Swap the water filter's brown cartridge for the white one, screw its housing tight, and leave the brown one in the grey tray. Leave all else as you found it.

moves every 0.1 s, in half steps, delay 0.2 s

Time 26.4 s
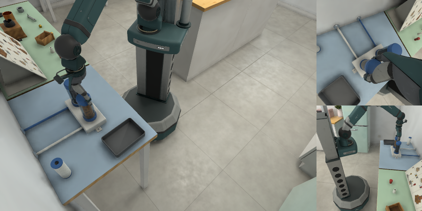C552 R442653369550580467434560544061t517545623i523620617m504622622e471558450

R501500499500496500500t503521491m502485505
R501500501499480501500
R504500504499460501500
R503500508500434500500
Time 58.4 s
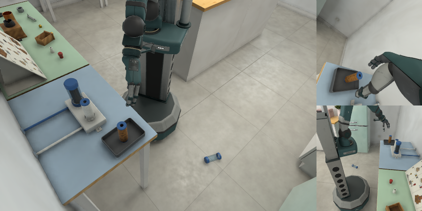C552 R486638368480597484516487402080t515499625i521594625m504594626e493540476

R639530491500500472500
R637540498500500472500
R633548508503500472500
R630556517504500473500
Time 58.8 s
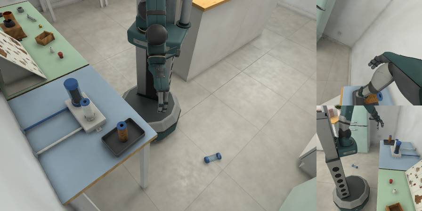C552 R515644365500599485513485402080t515499625i521594625m504594626e499542471

R626564524504498476500
R623568527506498477500
R622570528506498477500
R622570528506498477500
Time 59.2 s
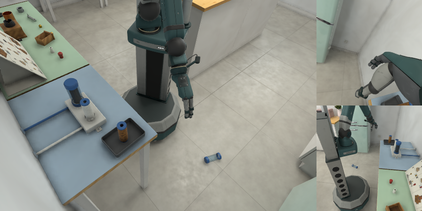C552 R541656369518598488511486402080t515499625i521594625m504594626e506546464

R620570530507498479500
R616574531507498479500
R612580535508498480500
R605588539507498482500
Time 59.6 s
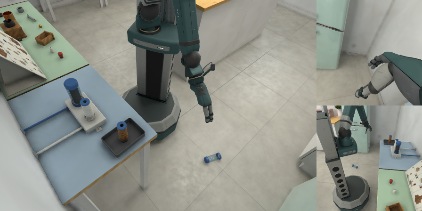C552 R567670375533594493510489401080t515499625i521594625m504594626e518553456

R596594545507496484500
R588600548506494486500
R582604551506494489500
R578606552506494489500
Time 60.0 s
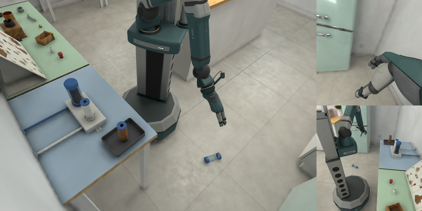C552 R588689384544590500512494401080t515499625i521594625m504594626e532566448

R574608554506494489500
R571606554506494489500
R567602549506494492500
R555584541504494493500
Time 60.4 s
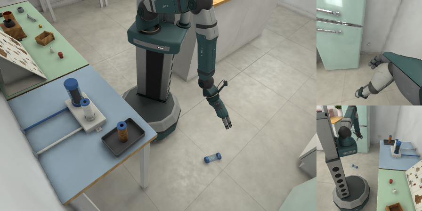C552 R604711395550586506516498401080t515499625i521594625m504594626e547584444

R538560530503496494500
R521534518
R508514508
hold
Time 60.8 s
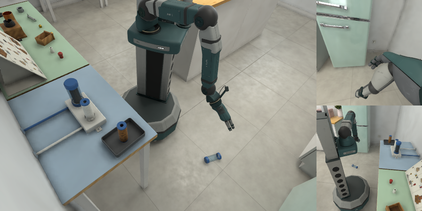C552 R615727403554584510519500402080t515499625i521594625m504594626e556600445

hold
R499502501
R499504501
R500510500e500510500
R500516500e500516500
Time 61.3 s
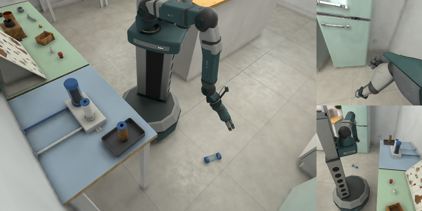C552 R615728404554584511519500402080t515499625i521594625m504594626e557602445

R500522500e500522500
R500526500e500528500
R499534501e500536500
R500540500e500540500
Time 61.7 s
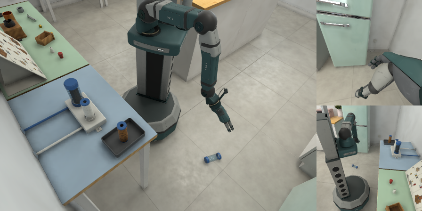C552 R615732404554584511520500402080t515499625i521594625m504594626e557606445

R500546500e501546499
R500546500e501546499
R500542500e500542500
R500540500e500542500
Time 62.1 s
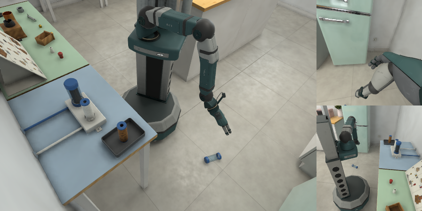C552 R615741404554584511520500402080t515499625i521594625m504594626e557614445

R500538500e500540500
R500538500e500540500
R500542500e500544500
R500544500e500544500
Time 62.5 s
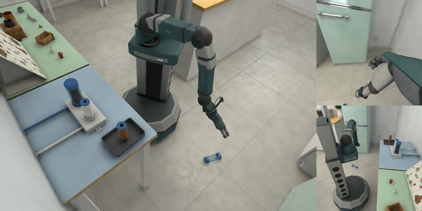C552 R615750404554584511520500402080t515499625i521594625m504594626e557624445

R500544500e500544500
R500544500e500544500
R500540500e500542500
R500540500e500542500
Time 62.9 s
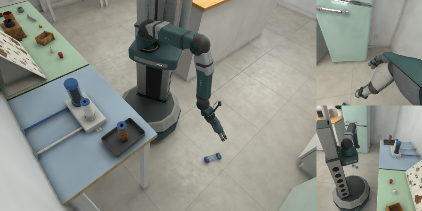C552 R615760404554584511520500402080t515499625i521594625m504594626e557633445

R500540500e500542500
R500544500e500544500
R500546500e500546500
R499544501e500544500
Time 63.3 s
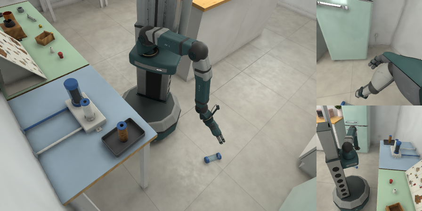C552 R615769404554584511520500402080t515499625i521594625m504594626e557642445

R500542500e500544500
R500540500e500542500
R500540500e500542500
R500542500e500544500
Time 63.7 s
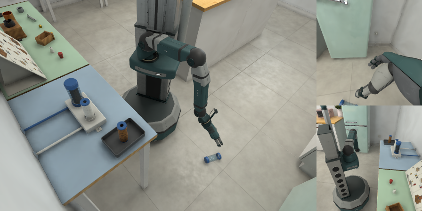C552 R615779404554584511520500402080t515499625i521594625m504594626e557652445

R500546500e500546500
R500548500e500548500
R500546500e500546500
R500544500e500544500
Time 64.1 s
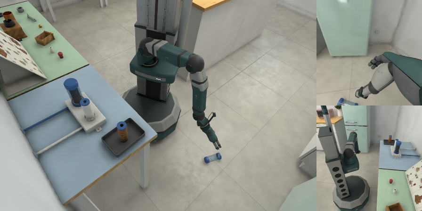C552 R615788404554584511520500402080t515499625i521594625m504594626e557662445

R500540500e500542500
R500540500e500540500
R499538501e500540500
R499542501e500542500
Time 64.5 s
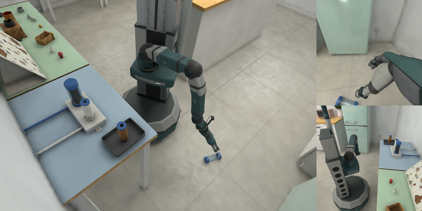C552 R615798404554584511520500402080t515499625i521594625m504594626e557671445

R500542500e500544500
R500544500e500544500
R500542500e500544500
R500544500e500544500
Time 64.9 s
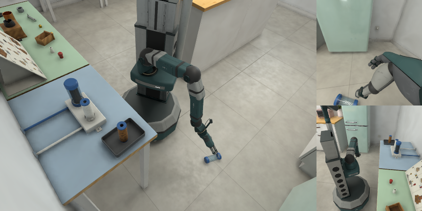C552 R615807404554584511520500402080t515499625i521594625m504594626e557680445

R500544500e500544500
R500542500e500544500
R500542500e500544500
R500540500e500542500
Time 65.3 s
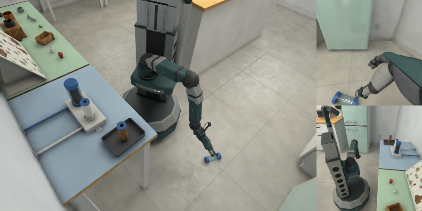C552 R615816404554584511520500402080t515499625i521594625m504594626e557690445

R500536500e500536500
R500530500e499530501
R500524500e499524501
R499516501
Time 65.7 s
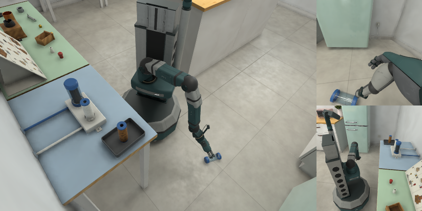C552 R615824404554584511519500402080t515499625i521594625m504594626e557698445

R499508501e500508500
hold
R500502500
hold
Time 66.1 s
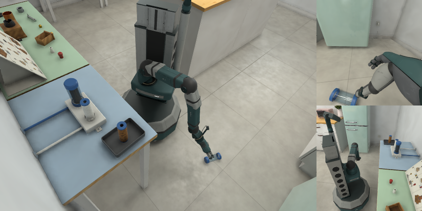C552 R615827404554584511519500402080t515499625i521594625m504594626e557702445

hold
hold
R500508500e500508500
R500520500e500522500
R500536500e500536500
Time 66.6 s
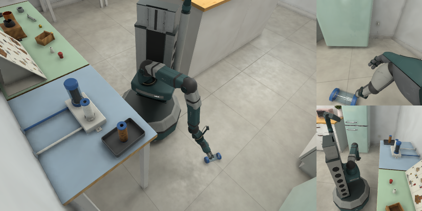C552 R615828404554584511519500402080t515499625i521594625m504594626e557702445

R500546500e501546499
R500550500e501550499
R500548500e501548499
R500542500e500542500
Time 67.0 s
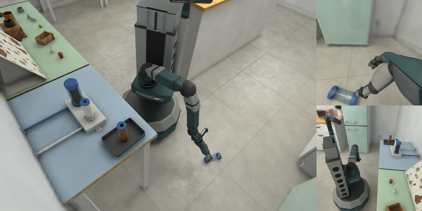C552 R615836404554584511519500402080t515499625i521594625m504594626e557709445

R500538500e500540500
R500538500e500540500
R500538500e500540500
R500538500e500538500
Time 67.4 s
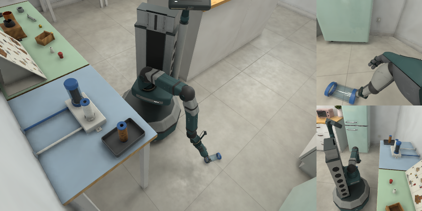C552 R615845404554584511519500402080t515499625i521594625m504594626e557719445

R500530500e499530501
R500514500e499516501
hold
hold
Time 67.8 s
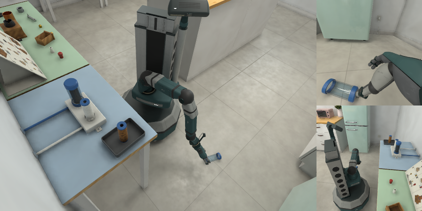C552 R615853404554584511519500402080t515499625i521594625m504594626e557727445

hold
hold
R513516507500498500500t500502500i500496500m500497500
R525532514500496500500t500504500m500496500
R541548521500492500500
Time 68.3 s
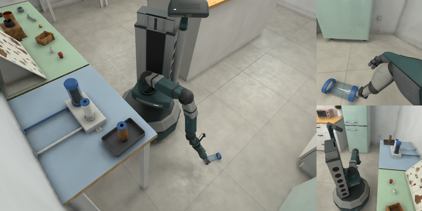C552 R615852404554584511519500402080t515499625i521594625m504594626e557727445

R552558527500490500500t500503500i500497500
R552566527500490500500t500510500i500492500m500496499
R547564524500492500500t499500500i500500501m500500499
R534556517500494500500i500502500m500501500
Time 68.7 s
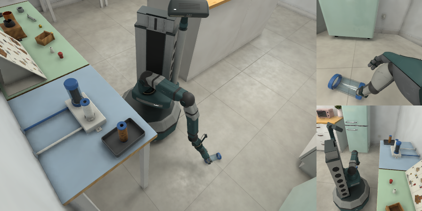C552 R623862408553584514525500403072t516503625i521590625m504590626e561737448

R521548510500496500500i500504500
R516544507
R513542504499498499500
R510536501
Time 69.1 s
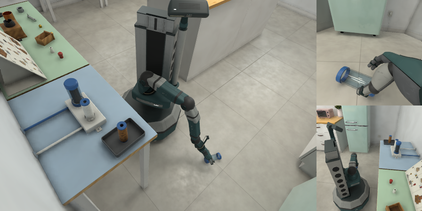C552 R631875412552584517530501404071t515504625i521590625m504590625e564751451

R507530501
R504516501500500500500
hold
hold
